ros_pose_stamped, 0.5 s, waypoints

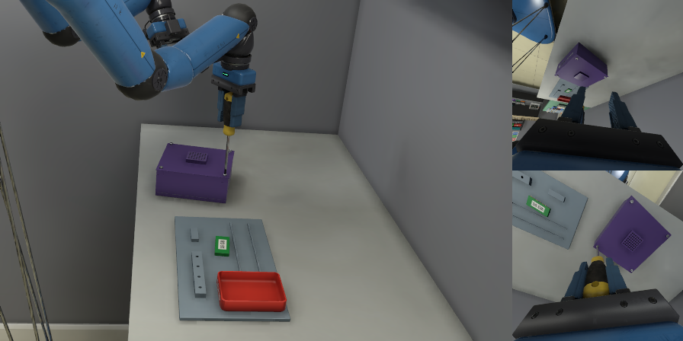R 573 31 217, 0 0 -100, -23 97 0, 31. L 586 331 251, 13 -59 -80, 99 8 11, 44. Base. Camera -184 -1237 735, 51 76 -40, 85 -51 11
right_pose: {position: {x: 0.5726, y: 0.0311, z: 0.2167}, orientation: {x: -0.115, y: 0.993, z: 0.002, w: 0.002}}
right_gripper: {position: 0.0314}
left_pose: {position: {x: 0.5858, y: 0.3307, z: 0.2506}, orientation: {x: 0.655, y: 0.684, z: -0.177, w: 0.266}}
left_gripper: {position: 0.0442}
base: {forward: 0.0000, left: 0.0000, turn_left: 0.000}

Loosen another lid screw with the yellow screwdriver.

right_pose: {position: {x: 0.5758, y: 0.0283, z: 0.2134}, orientation: {x: -0.643, y: 0.766, z: 0.002, w: 0.001}}
right_gripper: {position: 0.0000}
left_pose: {position: {x: 0.5866, y: 0.3309, z: 0.2502}, orientation: {x: 0.655, y: 0.684, z: -0.177, w: 0.266}}
base: {forward: 0.0001, left: 0.0000, turn_left: 0.000}
